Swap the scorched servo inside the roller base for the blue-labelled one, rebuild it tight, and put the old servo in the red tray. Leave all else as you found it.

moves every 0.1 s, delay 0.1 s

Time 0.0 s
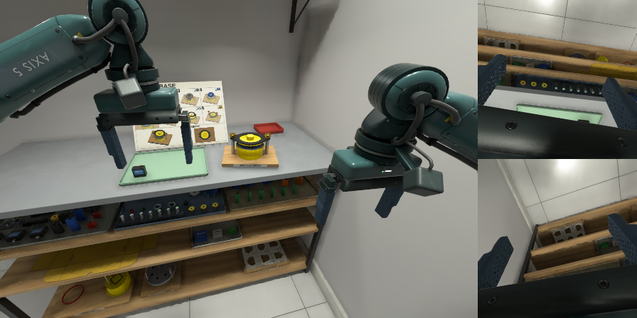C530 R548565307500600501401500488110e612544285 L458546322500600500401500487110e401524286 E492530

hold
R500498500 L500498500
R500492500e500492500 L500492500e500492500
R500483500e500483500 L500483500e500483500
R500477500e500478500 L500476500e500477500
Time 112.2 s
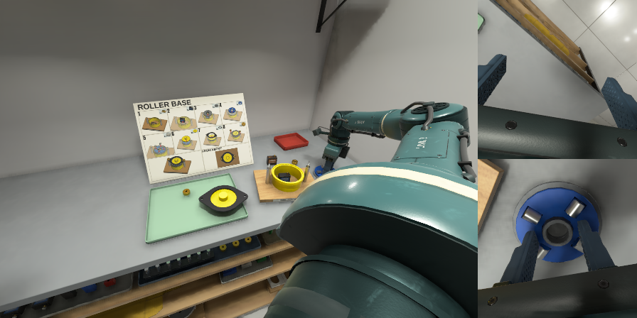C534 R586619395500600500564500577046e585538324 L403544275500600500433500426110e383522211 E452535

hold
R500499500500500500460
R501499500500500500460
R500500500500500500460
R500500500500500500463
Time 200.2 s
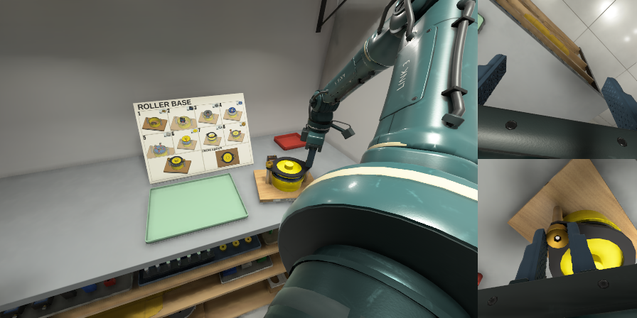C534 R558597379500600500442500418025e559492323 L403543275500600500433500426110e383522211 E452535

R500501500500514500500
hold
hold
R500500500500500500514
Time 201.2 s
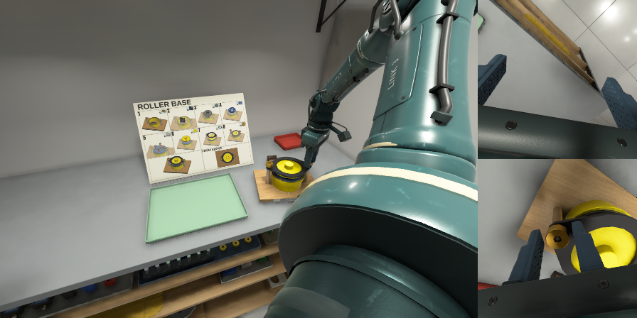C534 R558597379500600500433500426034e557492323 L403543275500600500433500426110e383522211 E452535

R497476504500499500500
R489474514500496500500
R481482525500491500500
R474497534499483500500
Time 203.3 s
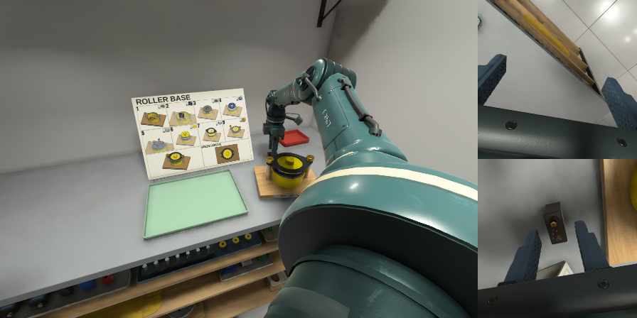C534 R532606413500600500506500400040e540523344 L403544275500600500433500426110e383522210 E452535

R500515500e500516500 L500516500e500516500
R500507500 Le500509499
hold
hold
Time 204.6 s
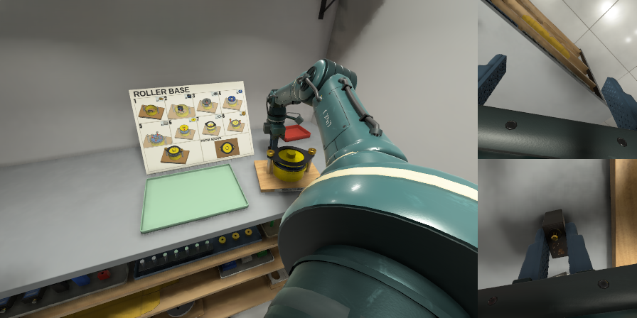C534 R533605414500600500507500400020e541524344 L403544275500600500433500426110e383522211 E452535

hold
hold
R504490499
R509480498
R520469495
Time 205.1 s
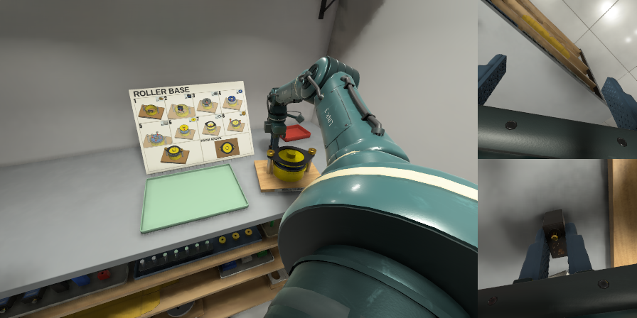C534 R535601413499600500507500400019e543521343 L403544275500600500433500426110e383522211 E452535

R531465492
R539465490
R540470490
R533478491
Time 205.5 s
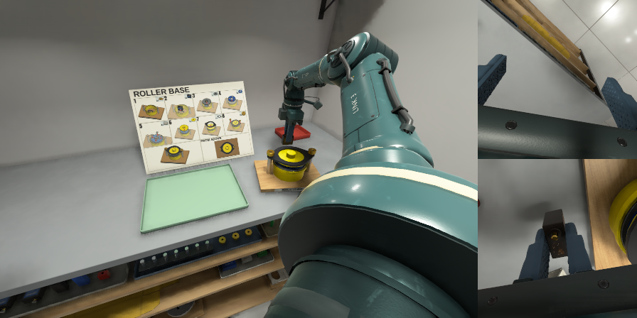C534 R549587409499600500507500400019e554512337 L403544275500600500433500426110e383522211 E452535

R524485494
R513493497500500499500
hold
hold
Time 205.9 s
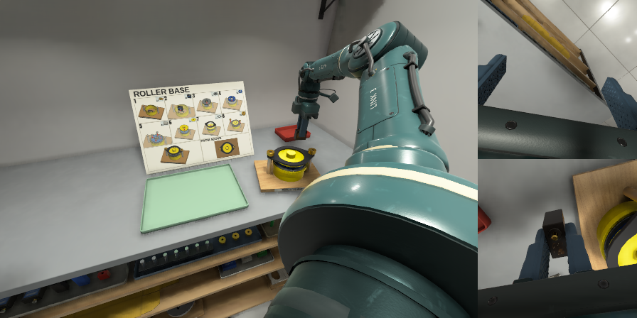C534 R556583408500600500507500400019e558510335 L403544275500600500433500426110e383522211 E452535

hold
B499499500
B499496502
B499491504
B499485505
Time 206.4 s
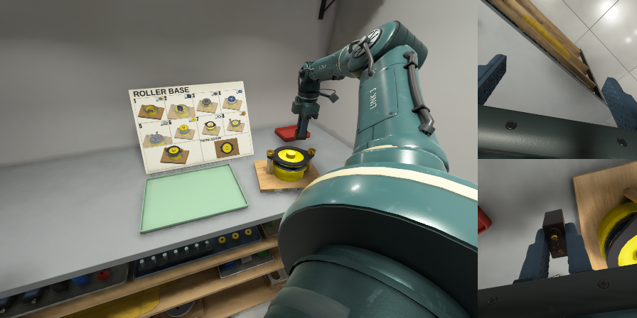C534 R556583408500600500507500400019e558510336 L403544275500600500433500426110e384522211 E452535

B498481507
B497477509
B497473511
B497470512
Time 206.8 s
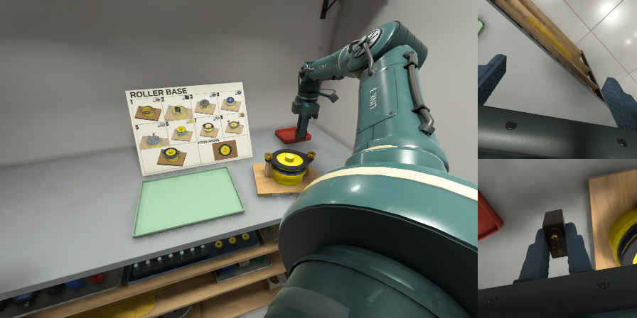C534 R556583408500600500507500400019e559510336 L403544275500600500433500426110e384522211 E452535

B497467513
B497465514
B496464515
B496463515
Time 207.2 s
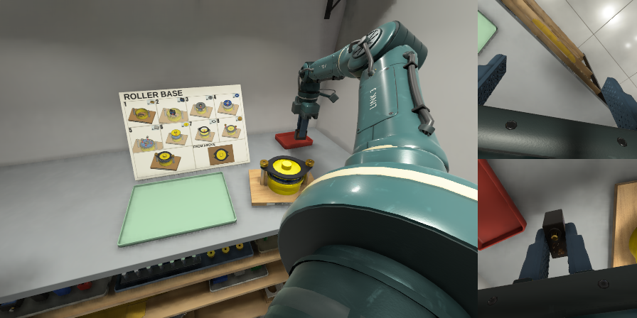C534 R556583408500600500507500400019e559510336 L403544275500600500433500426110e384522211 E452535

B496462515
B497463514
B497464514
B497465514
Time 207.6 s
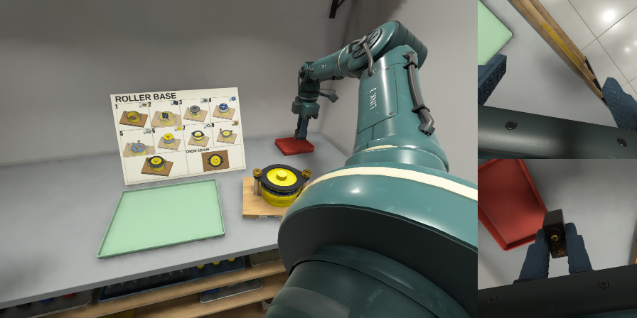C534 R556583408500600500507500400019e559510336 L403544275500600500433500426110e384522211 E452535

B496468513
B497471512
B497474510
B498477509
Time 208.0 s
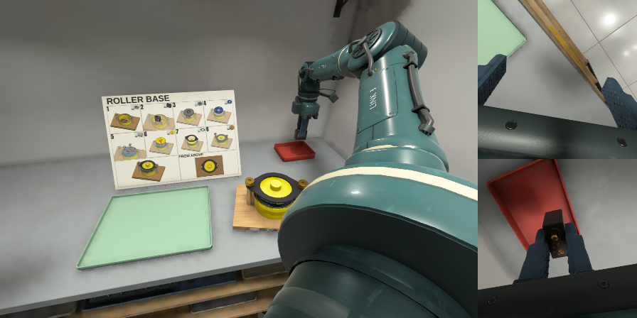C534 R556583408500600500507500400019e558510335 L403543275500600500433500426110e383522210 E452535

B498482507
B499487505
B499492504
hold
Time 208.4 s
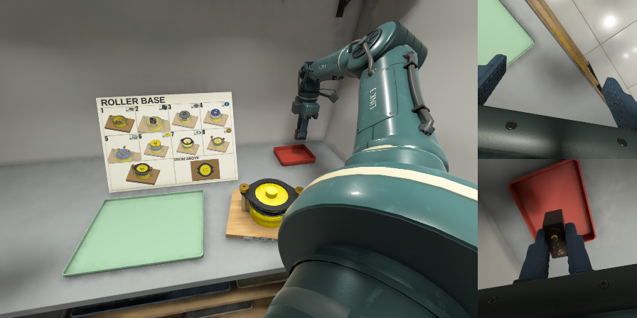C534 R556583408500600500507500400019e558510335 L403544275500600500433500426110e383522210 E452535

hold
hold
hold
hold
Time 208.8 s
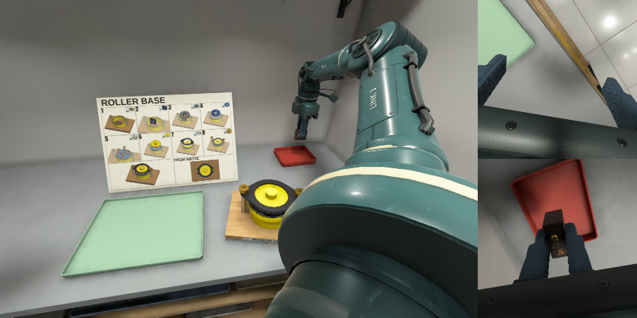C534 R556583408500600500507500400019e558510335 L403544275500600500433500426110e383522211 E452535

R500495500
R499493500
R497501500
R496514500
R496525500
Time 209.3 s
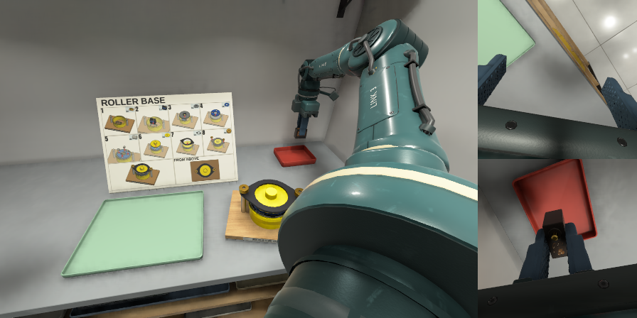C534 R555583408500600500507500400019e558510335 L403544275500600500433500426110e383522211 E452535

R496529500
R497525501
R498517501
R499508500
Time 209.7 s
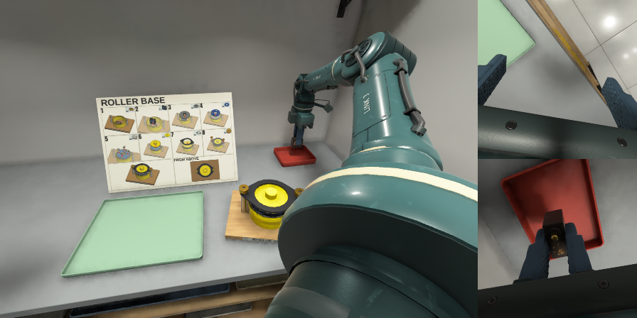C534 R554594408500600500507500400019e557515337 L403544275500600500433500426110e383522211 E452535

hold
R500500500
hold
R500501500
R500508500
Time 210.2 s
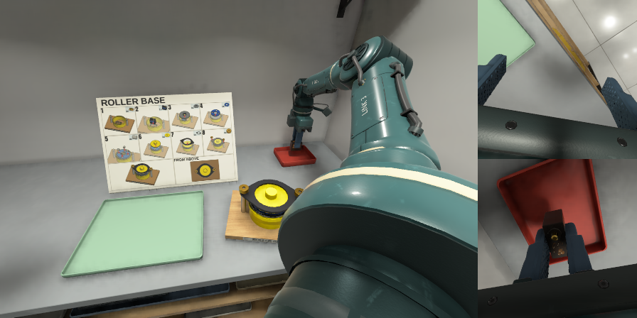C534 R554595408500600500507500400019e557515337 L403544275500600500433500426110e383522211 E452535

R500515500
R500519500
R500518500
R500514500
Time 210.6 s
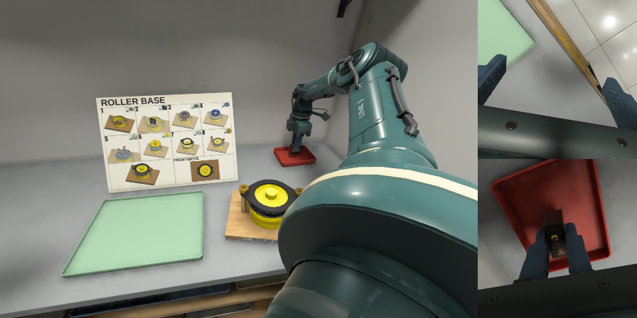C534 R553601408500600500507500400019e556518339 L403544275500600500433500426110e383522211 E452535

R500509500
R500504500
hold
hold
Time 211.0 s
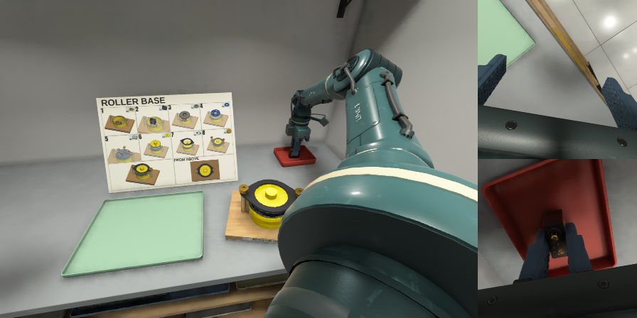C534 R554604408500600500507500400019e556520339 L403544275500600500433500426110e383522211 E452535

R501503499500500500515
R501503499500500500510
R500501500
hold
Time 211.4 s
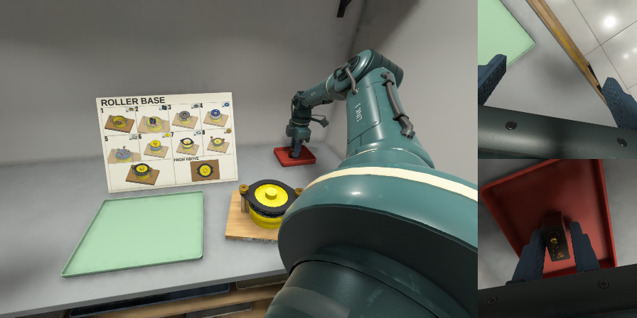C534 R554605408500600500506500400029e557520339 L403544275500600500433500426110e383522210 E452535

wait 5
R499500500
hold
hold
hold
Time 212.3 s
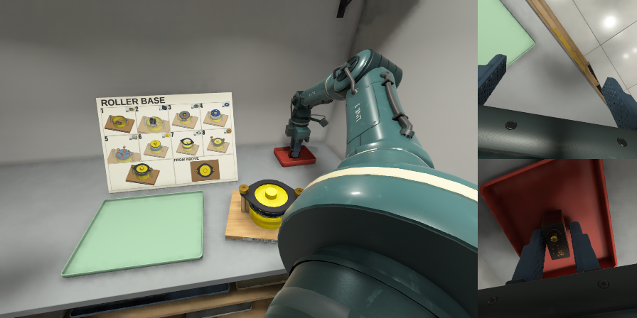C534 R553605408500600500507500400029e556520339 L403544275500600500433500426110e383522211 E452535

R500487500500500500531
R500472499
R499458495
R499453489499500499500
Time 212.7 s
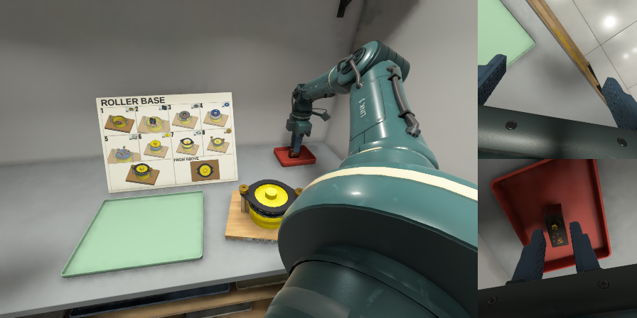C534 R553595407500600500507501400029e558513337 L403544275500600500433500426110e383522211 E452535

R500456479
R500463469
R501475469
R501486476
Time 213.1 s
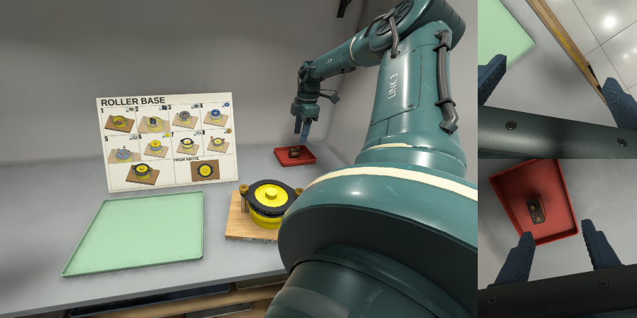C534 R553579396500600500507500400060e562499326 L403544275500600500433500426110e383522211 E452535

R501495487
hold
hold
hold
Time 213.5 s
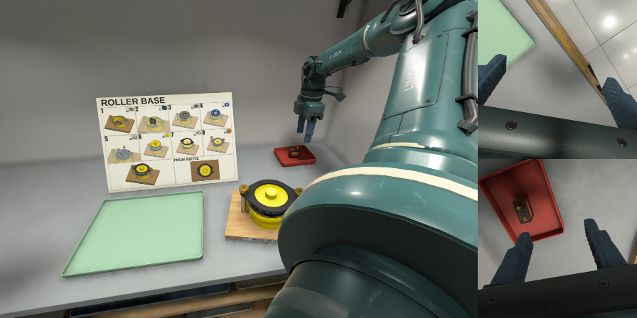C534 R553577393501600500507500400060e563496323 L403544275500600500433500426110e383522211 E452535

hold
hold
hold
hold
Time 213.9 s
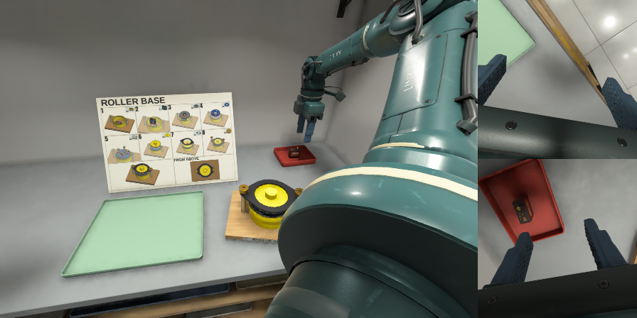C534 R553577393500600500507500400060e563496324 L403544275500600500433500426110e383522211 E452535

hold
hold
hold
hold
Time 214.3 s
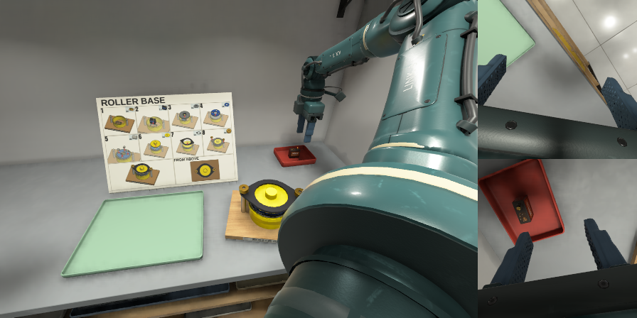C534 R553577393500600500507500400060e563496324 L403544275500600500433500426110e383522211 E452535

done
